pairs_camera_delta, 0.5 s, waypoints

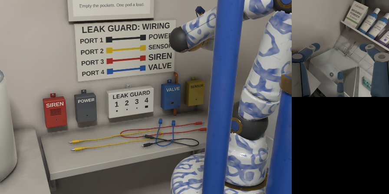R 277 -210 1141, 69 -18 70, 72 28 -64, 112, tips 0 -66 147, 55 31 147, -55 31 147. Camera 613, 1 -94 -35

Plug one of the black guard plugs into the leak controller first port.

position x=+0 y=+1 z=+0 rotation rx=-0.1 ry=+0.0 rz=+0.0 grip=-38 thumb thumb_x=+0 thumb_y=+14 thumb_z=+0 index index_x=-19 index_y=-11 index_z=-4 middle middle_x=+19 middle_y=-11 middle_z=-4
